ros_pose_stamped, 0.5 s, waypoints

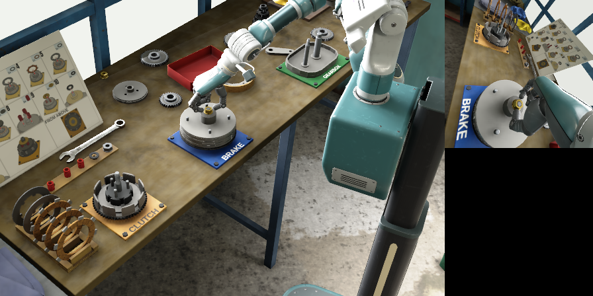R 500 -101 954, 0 0 -100, 75 66 0, 16, tips 17 25 107, 17 67 109, 6 44 66, -10 41 58, -21 40 52. Base. Camera -75 1145 2044, 29 -69 -67, -91 -42 3
pose: {position: {x: 0.5002, y: -0.1007, z: 0.9538}, orientation: {x: 0.414, y: 0.910, z: 0.000, w: 0.002}}
gripper: {position: 0.0156}
thumb: {thumb_x: 0.0175, thumb_y: 0.0249, thumb_z: 0.1068}
index: {index_x: 0.0171, index_y: 0.0670, index_z: 0.1087}
middle: {middle_x: 0.0064, middle_y: 0.0439, middle_z: 0.0658}
ring: {ring_x: -0.0097, ring_y: 0.0409, ring_z: 0.0576}
little: {little_x: -0.0212, little_y: 0.0401, little_z: 0.0523}
base: {forward: 0.0000, left: 0.0000, turn_left: 0.000}

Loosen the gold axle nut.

pose: {position: {x: 0.4996, y: -0.1008, z: 0.9542}, orientation: {x: 0.651, y: 0.759, z: 0.000, w: -0.002}}
gripper: {position: 0.0138}
thumb: {thumb_x: 0.0174, thumb_y: 0.0260, thumb_z: 0.1068}
index: {index_x: 0.0169, index_y: 0.0678, index_z: 0.1077}
middle: {middle_x: 0.0064, middle_y: 0.0436, middle_z: 0.0734}
ring: {ring_x: -0.0097, ring_y: 0.0406, ring_z: 0.0631}
little: {little_x: -0.0215, little_y: 0.0395, little_z: 0.0562}
base: {forward: -0.0001, left: -0.0002, turn_left: 0.000}
